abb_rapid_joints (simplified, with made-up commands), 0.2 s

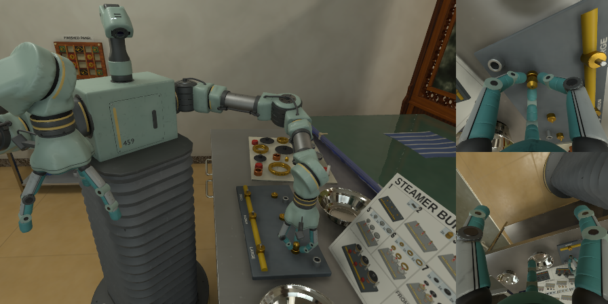R joints 107 56 -74 122 -119 141 107, 367 -265 317, 0 0 -100, 0 100 0, 142, tips 0 -82 147, 71 41 147, -71 41 147. L joints 91 31 -108 78 -111 86 -100, 578 209 49, 0 0 -100, -52 -85 0, 22, tips 0 19 146, 16 -10 146, -16 -9 146. Torso joints 349. Base. Camera 853 -349 641, -64 62 -45, 69 72 2
T_ROB_R: MoveAbsJ [107.2,55.6,-73.8,121.9,-119.4,141.3,107.3], v10, fine, tool0;
T_ROB_R: g_MoveTo 142.1;
T_ROB_R: Set_thumb [0.0,-81.8,146.7];
T_ROB_R: Set_index [70.7,40.8,146.7];
T_ROB_R: Set_middle [-70.7,40.8,146.7];
T_ROB_L: MoveAbsJ [90.8,31.2,-108.3,78.4,-110.9,85.9,-99.7], v10, fine, tool0;
T_ROB_L: g_MoveTo 21.6;
T_ROB_L: Set_thumb [0.0,18.9,146.0];
T_ROB_L: Set_index [16.2,-9.9,146.2];
T_ROB_L: Set_middle [-16.0,-9.2,146.0];
Set_torso [349.0];
Set_base [0.0,0.0,0.0];

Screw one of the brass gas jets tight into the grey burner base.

T_ROB_L: MoveAbsJ [88.8,31.9,-104.4,78.7,-114.4,88.6,-60.1], v80, fine, tool0;
T_ROB_L: g_MoveTo 22.4;
T_ROB_L: Set_thumb [0.0,19.2,146.0];
T_ROB_L: Set_index [16.3,-9.8,146.2];
T_ROB_L: Set_middle [-16.6,-10.0,146.0];
Set_base [0.1,-0.2,0.0];
